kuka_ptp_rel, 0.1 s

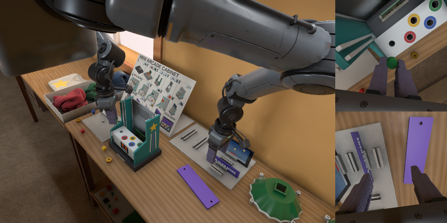R joints 73 49 -118 95 -50 -14 44, 403 -308 141, 0 0 -100, -100 0 0, 67. L joints 58 27 -112 121 -65 -48 -49, 213 83 166, 8 -8 -99, -73 -68 0, 17. Torso joints 709. Base. Camera -122 -534 728, 58 55 -60, 71 -70 6

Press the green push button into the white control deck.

R: PTP_REL {A1 0.03, A2 0.06, A3 -0.01, A4 0.01, A5 -0.02, A6 0.01, A7 -0.04}
L: PTP_REL {A1 1.28, A2 -3.87, A3 0.87, A4 -2.04, A5 -1.28, A6 2.76, A7 -4.52}
L: GRIP(0.0)
